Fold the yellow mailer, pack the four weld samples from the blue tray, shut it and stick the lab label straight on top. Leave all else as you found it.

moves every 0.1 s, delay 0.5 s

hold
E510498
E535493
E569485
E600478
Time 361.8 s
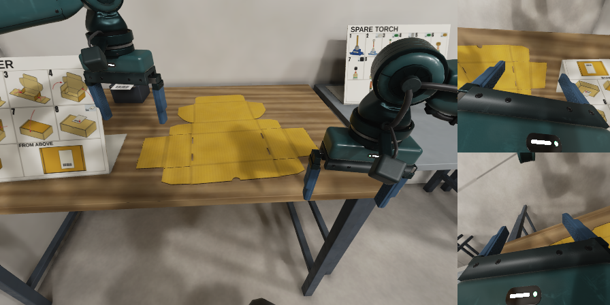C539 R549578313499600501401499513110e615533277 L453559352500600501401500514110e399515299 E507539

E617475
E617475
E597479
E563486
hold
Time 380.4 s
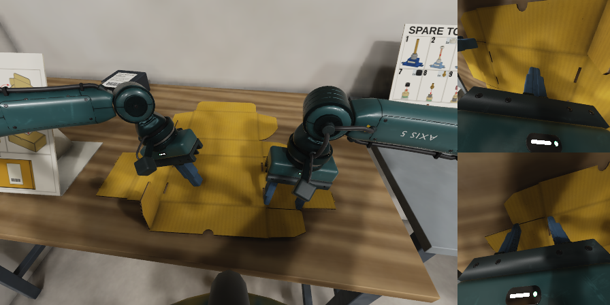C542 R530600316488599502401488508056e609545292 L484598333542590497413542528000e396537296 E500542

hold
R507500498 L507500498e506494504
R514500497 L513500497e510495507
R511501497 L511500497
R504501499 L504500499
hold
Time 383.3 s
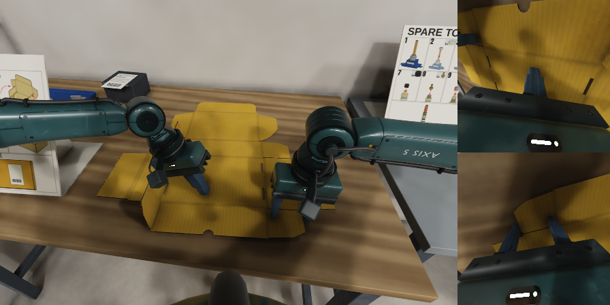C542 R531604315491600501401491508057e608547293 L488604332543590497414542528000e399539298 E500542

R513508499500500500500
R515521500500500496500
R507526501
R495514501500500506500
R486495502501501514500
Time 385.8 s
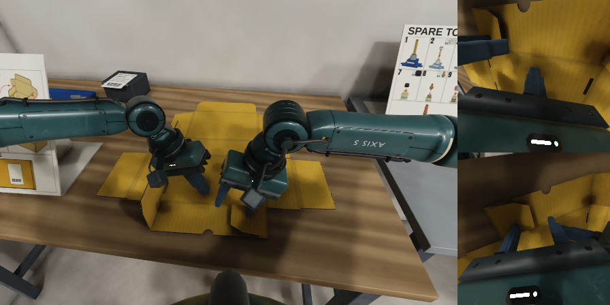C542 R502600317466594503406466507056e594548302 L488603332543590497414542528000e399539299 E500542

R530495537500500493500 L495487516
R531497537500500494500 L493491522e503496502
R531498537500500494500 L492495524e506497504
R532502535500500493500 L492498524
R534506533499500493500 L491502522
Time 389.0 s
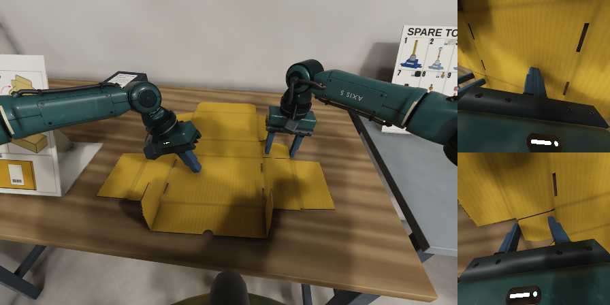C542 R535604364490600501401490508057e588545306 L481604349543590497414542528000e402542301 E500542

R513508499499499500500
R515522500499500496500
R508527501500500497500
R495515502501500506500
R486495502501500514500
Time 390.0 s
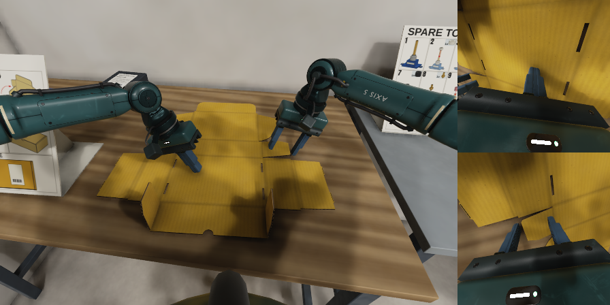C542 R535601364471596502405471507056e595549302 L481604349543590497414542528000e402542301 E500542

R461506505
R467517504
R474523503
R483522502
R491518502
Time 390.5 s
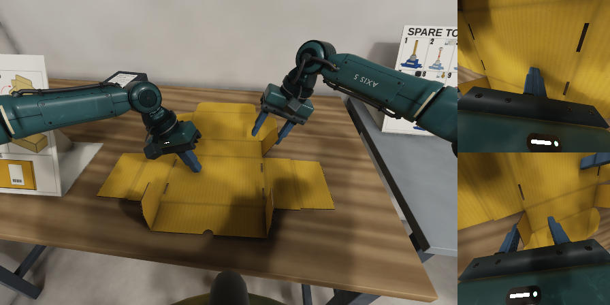C542 R519591365466594503406465507056e585545307 L481604350543590497413542528000e402542301 E500542

R496510502
hold
R500502501500500500500
hold
R500501498500500500540
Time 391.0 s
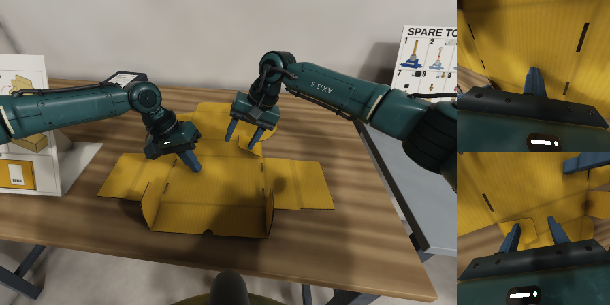C542 R506598366466594502406466507056e575548310 L481604350543590497414542528000e402542301 E500542

R500496482500500500540e516494497
R501491465499503499540
R499491460496515497538
R496494463493527495500e511495497 Le502500501
R494495465491534494500e505488499
R494496465491536494500e502485500
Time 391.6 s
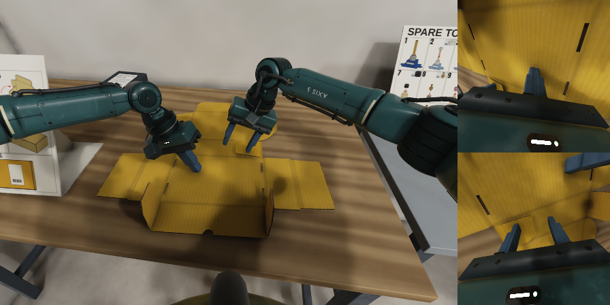C542 R505600365466594503406466507065e577548309 L481604350543590497414542528000e402542301 E500542

R494496465492536494500e497487502
R494497465492536494500
R495499465494536494500
R495501465496536494500
R496502467497536494500
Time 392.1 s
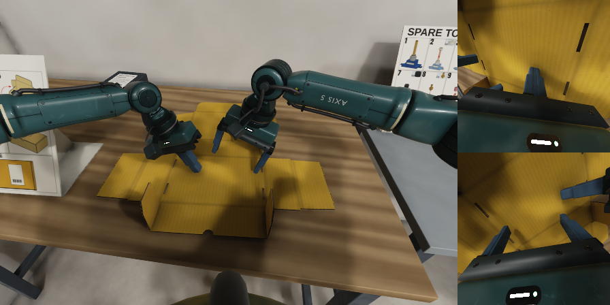C542 R503596347473596506412473540106e584544307 L481604350543590497413542528000e402541301 E500542

R496505469498536494500
R497511477499535494500
R498516485501532495500
R499513493501520497500
hold
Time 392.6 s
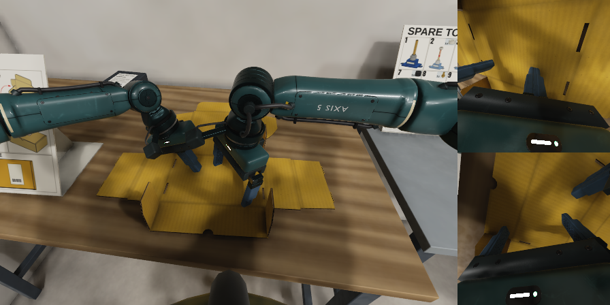C542 R500594326489599508460488591108e580537309 L481604350543590497413542528000e402541301 E500542

R500501501500501500500
hold
hold
hold
hold
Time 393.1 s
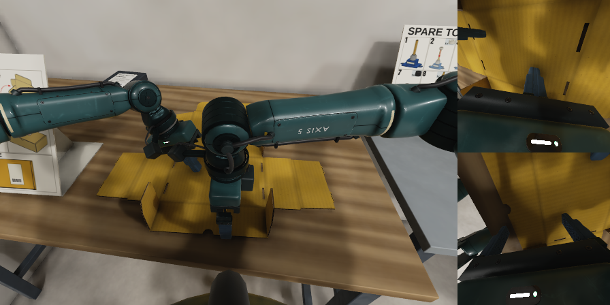C542 R499599316501599511507489599108e574538310 L481604350543590497414542528000e402541301 E500542

hold
hold
R500502502
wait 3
R499505501
R498510501
R498513500
R498512500500501500500
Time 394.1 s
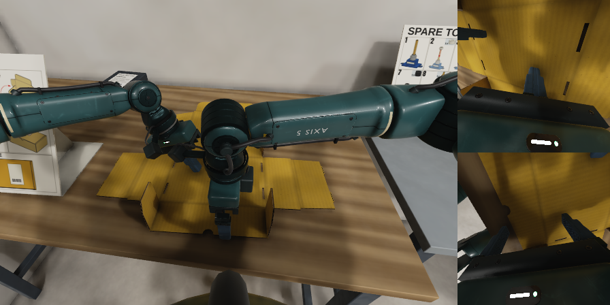C542 R499599316501599511508489599108e574538310 L481604350543590497413542528000e402541301 E500542

R499508501
hold
hold
R499504505
R500503509
R500502512
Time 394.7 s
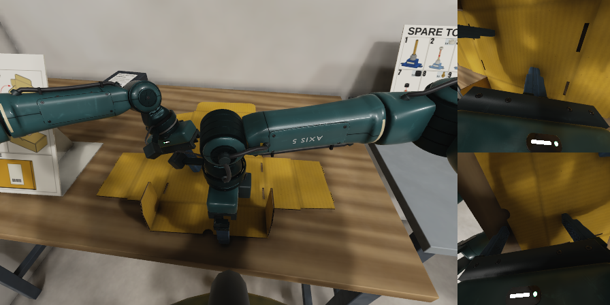C542 R498603316501599511508489599107e573540311 L481604350543590497413542528000e402541301 E500542

R500501512
R500497509
R500491509505501500500
R500482509509501500500
R501476509514501499500
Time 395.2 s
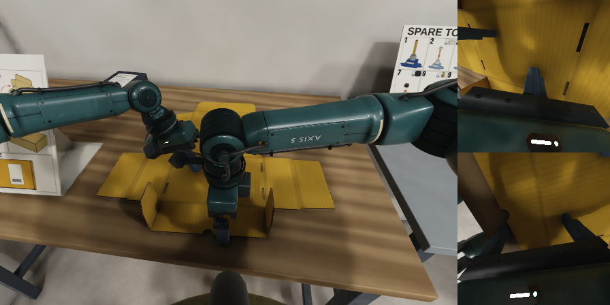C542 R498604317501600509508491599108e573540311 L481604350543590497413542528000e402541301 E500542

R501475508515500499500
R500478507513500499500
R499491495505500499500
R499506483498500500500
R499522485495500500500
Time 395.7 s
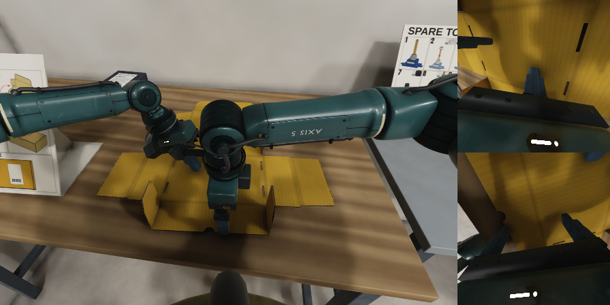C542 R498600320501599515508485599108e573538310 L481604350543590498413542528000e402541301 E500542

R499528494496500500500
R500514505505500499500
R501494513514500499500
R501480517512500499500
R501477520503500501500
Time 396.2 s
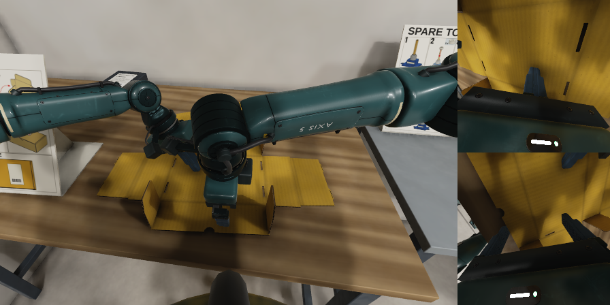C542 R498593319502596529508471595108e572532310 L481604350543590498413542528000e403541301 E500542

R501487523489499505500
R500501523478498510500
R498513520475498513500
R496518516477498514500
R496520511482499512500
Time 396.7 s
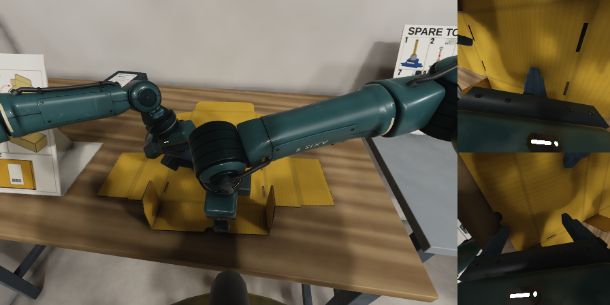C542 R498595321503592539507461592108e570533310 L481604350543590498413542528000e402541301 E500542

R497519508487500509500
R497517504493500505500
R498515502
R500514501
R500513501
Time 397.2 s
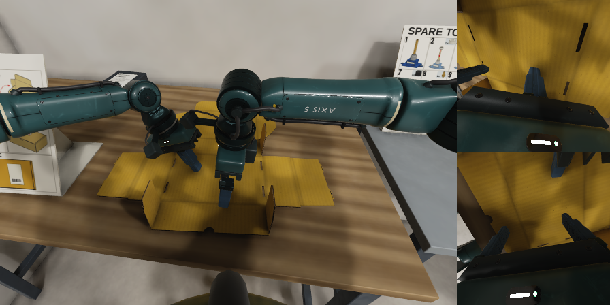C542 R498596331487599507509494599108e578540309 L481604350543590498413542528000e402541301 E500542

R500514501499500499500
hold
hold
hold
R503499498504500494500
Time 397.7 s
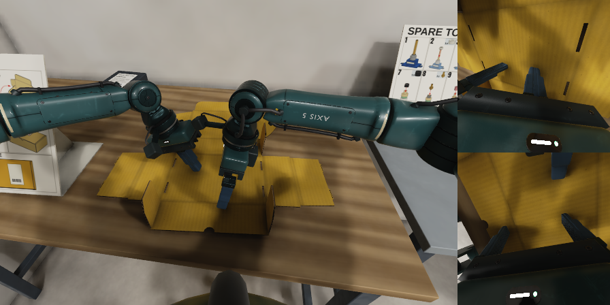C542 R497603334478597497509505599107e579547309 L481604350543590498413541528000e402542301 E500542

R505485495512500488500
R504471494516501486500
R504470492516501486500
R502484483508501490500e489476501
R500502474499500495500
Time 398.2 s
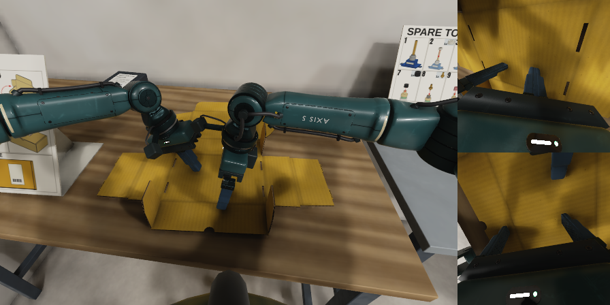C542 R497603334479598500509502600107e579546309 L481604350543590498413541528000e402542301 E500542

R499516467492500498500
R498520466490500500500
R498514478493500501500
R499506493
R500502500499500500500
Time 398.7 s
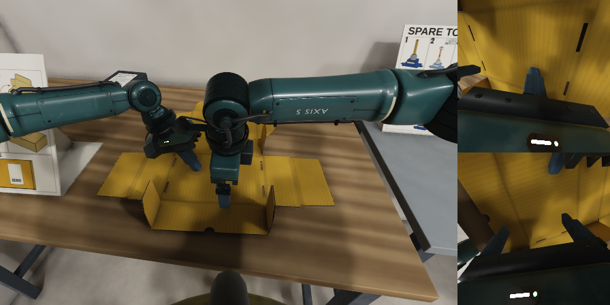C542 R499593327501598521509479597108e573533310 L481603350543590498413542528000e403541301 E500542

hold
hold
hold
hold
R500505502
